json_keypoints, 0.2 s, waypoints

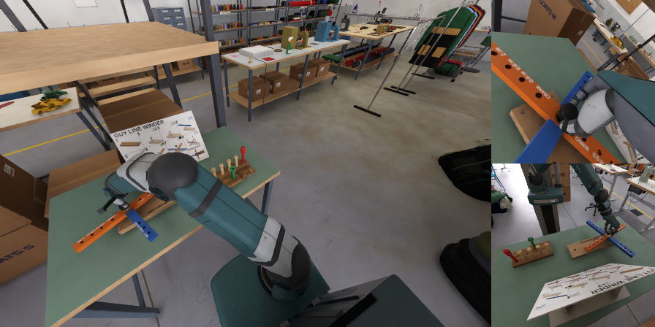R 566 471 105, -4 7 -100, 82 58 0, 18, tips 12 23 124, 15 67 125, 6 45 62. Base. Head -25 47. Camera 12 139 753, 62 -30 -73, -43 -90 0
{"arm": {"points": [571.0, 462.8, 224.7, 550.3, 459.7, 105.0, 581.0, 481.5, 105.1], "thumb": [12.1, 23.0, 124.1], "index": [15.0, 66.5, 124.8], "middle": [6.0, 44.7, 62.5]}, "base": [0.0, 0.0, 0.000], "head": [-0.444, 0.815]}

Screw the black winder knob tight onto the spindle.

{"arm": {"points": [574.8, 455.0, 223.7, 556.8, 464.1, 104.9, 576.5, 475.6, 105.0], "thumb": [17.1, 45.8, 118.2], "index": [18.2, 45.9, 117.9], "middle": [6.0, 44.7, 62.4]}, "base": [-0.1, 0.0, 0.000], "head": [-0.442, 0.815]}
